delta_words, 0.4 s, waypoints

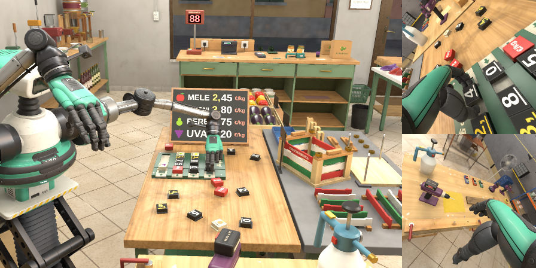R -249 313 818, 0 100 0, 82 0 -58, 96, tips 15 -12 123, 21 106 124, 4 106 125, -13 107 122, -28 104 102. L 52 745 1605, 1 100 0, 1 0 100, 48, tips 15 -15 124, 24 -78 125, 6 -79 125, -10 -40 66, -21 -39 59. Base. Camera 775, 1 35 94, 100 -2 0

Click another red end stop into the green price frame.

R right 0 L right 2 up 38 near 11 ccw 4 open 4t500503500i500497500m500497500r500500500l500500500 B500500500
